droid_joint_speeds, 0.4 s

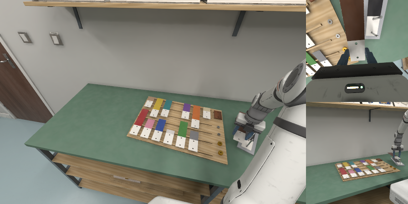R joints 25 24 111 1 45 -3, 503 -204 117, 0 1 -100, -38 -92 -1, 49. Torso joints 507. Base. Camera 7 166 698, 75 15 -65, 19 -98 0

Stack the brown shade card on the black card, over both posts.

[0.25, 0.29, -0.48, 0.01, 0.20, -0.05, 0.66, 0.000, 0.000, 0.000, 0.000]
